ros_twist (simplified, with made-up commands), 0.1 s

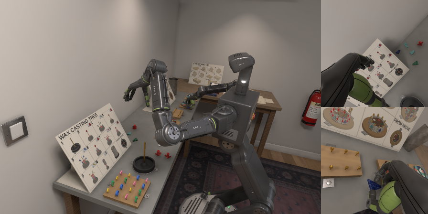R 471 -396 47, 1 0 -100, 94 -35 1, 10, tips 18 29 107, 18 64 108, 6 45 62, -10 43 56, -22 42 51. L 425 391 360, 1 0 -100, -100 -1 -1, 96, tips 15 12 123, 21 -106 124, 4 -106 125, -13 -107 122, -28 -104 102. Base. Camera -148 1109 736, 48 -78 -40, -84 -55 7

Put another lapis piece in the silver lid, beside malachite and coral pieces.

right_twist: {linear: {x: 0.061, y: -0.209, z: -0.006}, angular: {x: 0.02, y: 0.00, z: -0.34}}
right_gripper: {position: 0.000}
right_thumb: {thumb_x: -0.008, thumb_y: -0.009, thumb_z: 0.009}
right_index: {index_x: 0.000, index_y: 0.000, index_z: 0.000}
right_middle: {middle_x: 0.000, middle_y: 0.000, middle_z: 0.000}
right_ring: {ring_x: 0.000, ring_y: 0.000, ring_z: 0.000}
right_little: {little_x: 0.000, little_y: 0.000, little_z: 0.000}
left_twist: {linear: {x: 0.000, y: 0.000, z: 0.000}, angular: {x: 0.00, y: 0.00, z: 0.00}}
left_gripper: {position: 0.096}
left_thumb: {thumb_x: 0.000, thumb_y: 0.000, thumb_z: 0.000}
left_index: {index_x: 0.000, index_y: 0.000, index_z: 0.000}
left_middle: {middle_x: 0.000, middle_y: 0.000, middle_z: 0.000}
left_ring: {ring_x: 0.000, ring_y: 0.000, ring_z: 0.000}
left_little: {little_x: 0.000, little_y: 0.000, little_z: 0.000}
cmd_vel: {linear: {x: 0.000, y: 0.000}, angular: {z: 0.00}}
